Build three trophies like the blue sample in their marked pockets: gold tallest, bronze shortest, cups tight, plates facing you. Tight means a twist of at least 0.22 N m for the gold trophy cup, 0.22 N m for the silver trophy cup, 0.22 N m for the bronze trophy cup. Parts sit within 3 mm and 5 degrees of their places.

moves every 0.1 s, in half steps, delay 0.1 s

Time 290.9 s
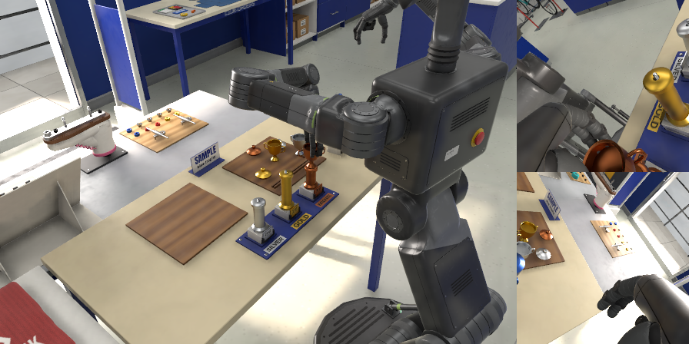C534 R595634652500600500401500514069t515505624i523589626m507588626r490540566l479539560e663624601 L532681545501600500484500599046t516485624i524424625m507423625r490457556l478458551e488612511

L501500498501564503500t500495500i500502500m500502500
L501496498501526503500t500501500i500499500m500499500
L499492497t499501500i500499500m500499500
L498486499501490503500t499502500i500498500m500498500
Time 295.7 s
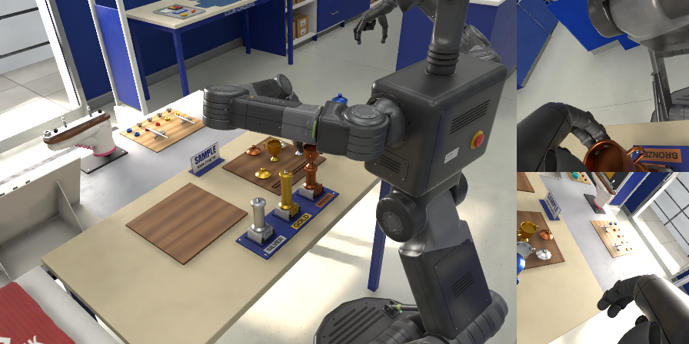C534 R595634651500600500401500514069t515505624i523589626m507588626r490540566l479539560e663625601 L532681545501600500402501521045t518484624i523424625m505424625r490458556l478459551e473612487

L499500497499574502500t497461488i499521495m501519494r500499499l500499500
L499500497499574502500e534502562
L499500497501566503500
L499500497501548503500t494462488
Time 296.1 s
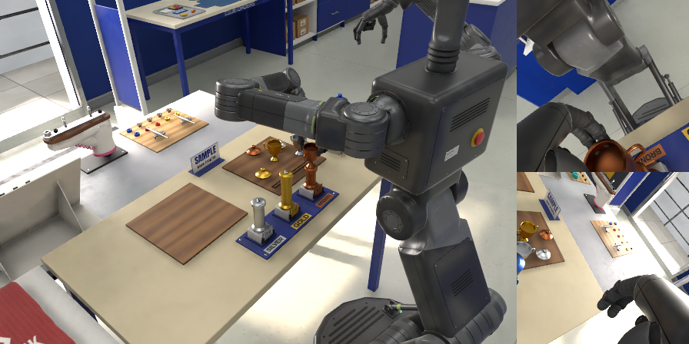C534 R595634652500600500401500514069t515505624i523589626m507588626r490540566l479539560e663624601 L532681545501600499425501566045t520484624i523424625m505425625r490457556l478458551e479613499

L499500497500534500500
L499500497500528500500
L499500497501528503500t492462488i499520495m501518494
L499498497500500500500
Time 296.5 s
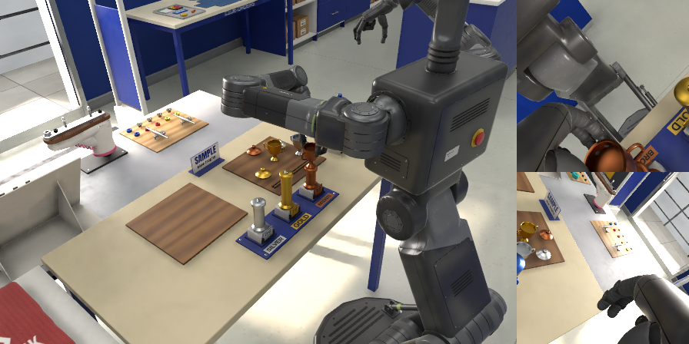C534 R595634651500600500401500514069t515505624i523589626m507588626r490540566l479539560e663624601 L532681545501600499442501582045t520484624i523424625m505425625r490457556l478458551e482614504

hold
Lt490462488
hold
hold
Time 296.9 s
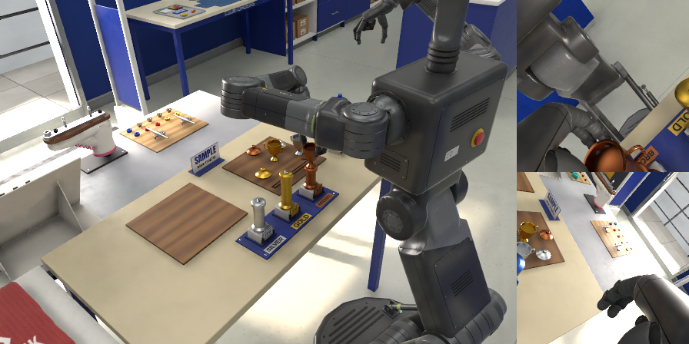C534 R595634651500600500401500514069t515505624i523589626m507588626r490540566l479539560e663624601 L532681545501600499439501579045t517484624i524424625m506425625r490457556l478458551e482614504

L501496498t497467491i498518496m500516495
Lt496484497i499508499m500508498
Lt500501500i500499500m500500501
Lm500499500
Lt499501500i500499500m500498500
Lt499501500i500498500m500498500
Lt499503500i500497500m500497500
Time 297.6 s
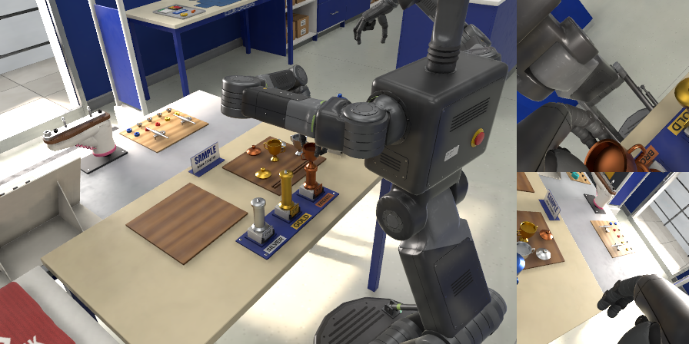C534 R595634652500600500401500514069t515505624i523589626m507588626r490540566l479539560e663624601 L532681545501600499440501580051t518487625i524421625m506422626r490457556l478458551e482614504

Lt498508500i500490500m501491500r500502504l501502503
Lr500501504l500501503
Lt498504500i500495500r500502507l501502505
Lt499500500l500501503
L499486497i500501500r500500504
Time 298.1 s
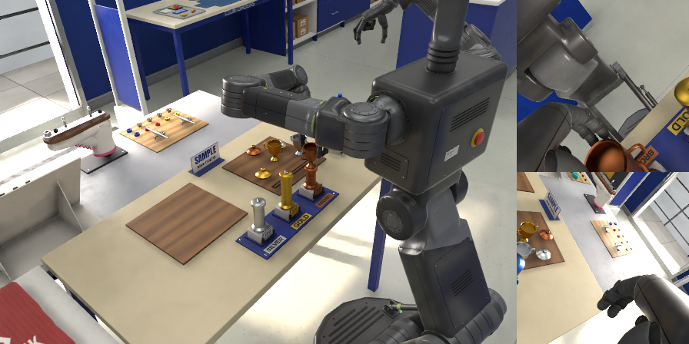C534 R595634652500600500401500514069t515505624i523589626m507588626r490540566l479539560e663624601 L532681545501600499440501580067t516495625i524412625m507413626r490459560l478460554e482614504

L501464498r500500502l500500502
L499446508500494500500t499502500i500498500m500497500r500500502e502472501
L497440527500484500500r500500502e508466508
L495456548500464500500l501500502e508478508
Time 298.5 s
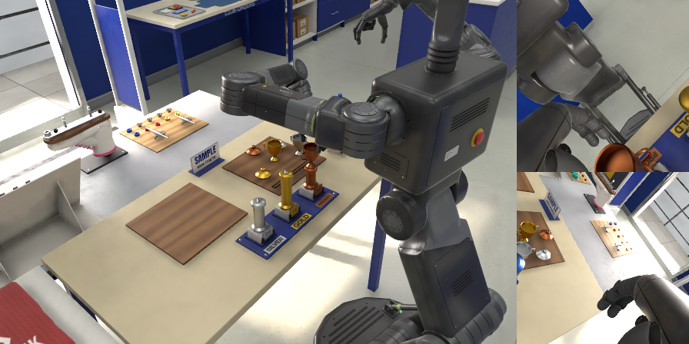C534 R595634651500600500401500514069t515505624i523589626m507588626r490540566l479539560e663624601 L532675546501600499439501580067t515494625i524413625m507412626r490460565l478460557e482611504

L494490569500440500500r500500501e509498510
L491522587502420501500
L489544597502416501500
L491552603502414501500
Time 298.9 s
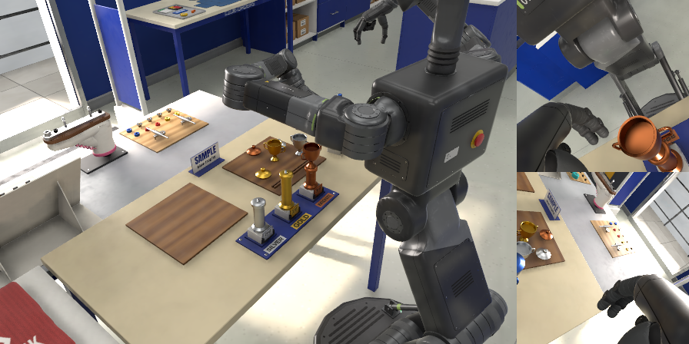C534 R595634652500600500401500514069t515505624i523589626m507588626r490540566l479539560e663625601 L531672560501600499414501551070t515496625i524411625m507410626r490460566l479461559e484610506

L490558605502414501500e521536528
L490558605502414501500e523530527
L490558605502414501500e529524530
L494558602502416501500
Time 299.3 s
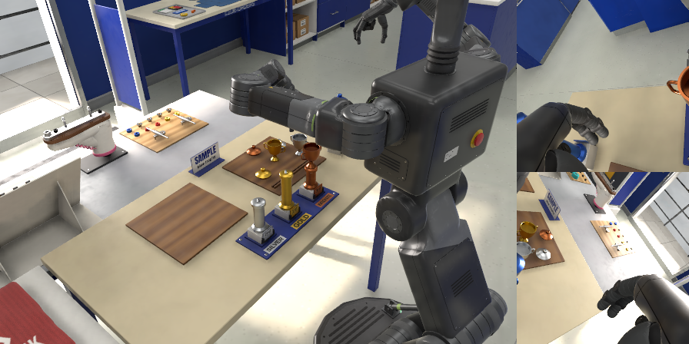C534 R595634652500600500401500514069t515505624i523589626m507588626r490540566l479539560e663624601 L529683582500600499400500492070t515496625i524411625m507410626r490460566l479461559e488617511

L491556603503416503500
L492556586501428503500
L495548559502450501500
L498536530504474502500
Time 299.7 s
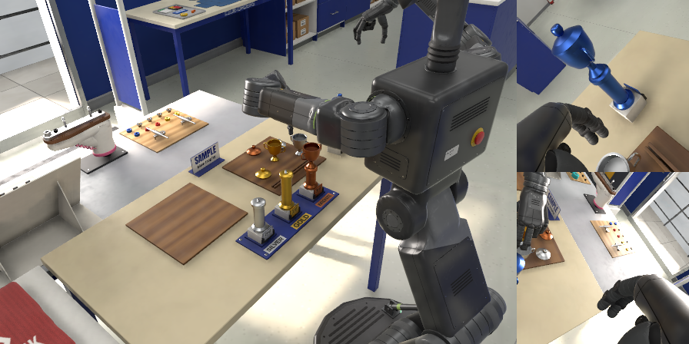C534 R595634652500600500401500514069t515505624i523589626m507588626r490540566l479539560e663624601 L527695603500600498421499439070t515496625i524411625m507410626r490460566l479461559e496623518

L501520509504490502500
hold
hold
hold
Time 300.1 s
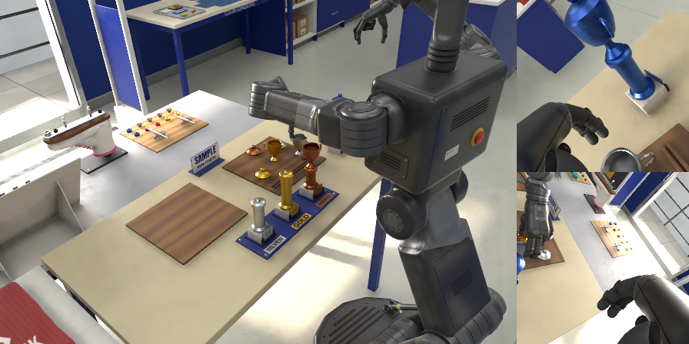C534 R595634651500600500401500514069t515505624i523589626m507588626r490540566l479539560e663624601 L527700607500600499428499430070t515496625i524411625m507410626r490460566l479461559e499626520

L500518496t500496500i500504500m500504500
L500534496i499502500m500502499
L500540496t500499500i500501500m500502500e515522504
L499530497t500496500i500504500m500505500e515518506
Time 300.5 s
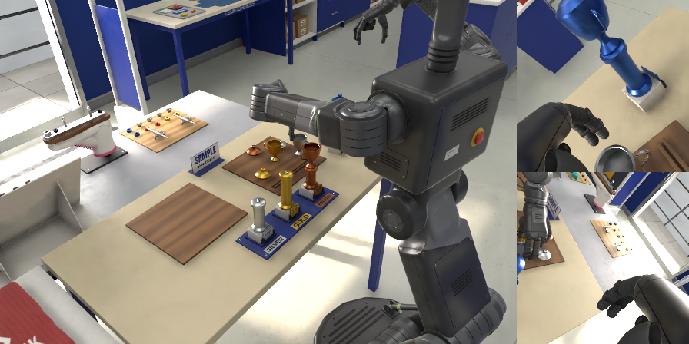C534 R595634652500600500401500514069t515505624i523589626m507588626r490540566l479539560e663624601 L527704607500600499428499430065t515493625i524413625m507413625r490460566l479461559e500628520

L500518496t500491500i500510500m500510500
L500508496t500490500i500512500m500512500
Lt500490500i500512500m500512500
Lt500501500i500501500m500501500
